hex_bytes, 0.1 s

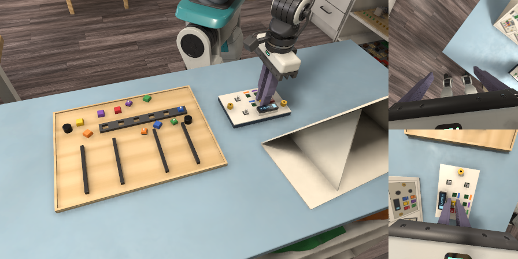R 204 520 560, 0 100 0, -31 0 95, 14. L 519 318 903, 0 100 0, -41 0 -91, 128. Base. Camera 552, 2 76 65, 100 -3 0

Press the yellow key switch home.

80080082B800800800F0E800800800800800800000800800800
